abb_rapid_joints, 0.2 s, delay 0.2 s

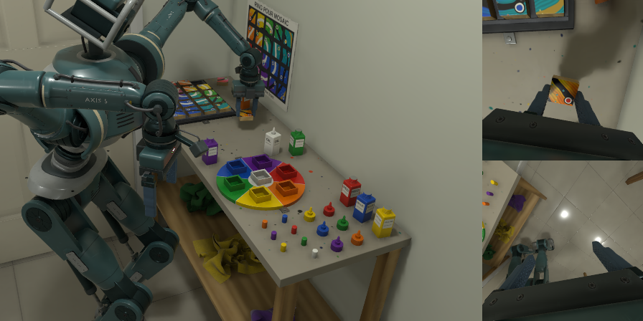R joints 1 130 6 102 131 -88 13, 361 -411 300, 0 0 -100, 0 -100 0, 110. L joints -21 124 -7 109 115 -54 -52, 370 444 74, -1 1 -100, 92 40 -1, 47. Torso joints 327. Base. Camera 661 -1218 923, -15 84 -53, 97 22 7
T_ROB_R: MoveAbsJ [1.4,130.4,6.0,102.0,131.0,-88.1,13.0], vmax, fine, tool0;
T_ROB_R: g_MoveTo 110.0;
T_ROB_L: MoveAbsJ [-21.0,123.6,-7.0,108.9,115.1,-54.3,-51.7], vmax, fine, tool0;
T_ROB_L: g_MoveTo 47.0;
Set_torso [327.2];
Set_base [0.0,0.0,0.0];

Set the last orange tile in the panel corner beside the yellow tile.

T_ROB_R: MoveAbsJ [1.4,130.3,5.9,102.1,130.9,-88.0,13.0], vmax, fine, tool0;
T_ROB_L: MoveAbsJ [-4.3,127.4,-31.2,109.5,122.3,-50.7,-26.9], vmax, fine, tool0;
T_ROB_L: g_MoveTo 39.1;
Set_torso [328.3];
Set_base [0.1,0.0,0.0];
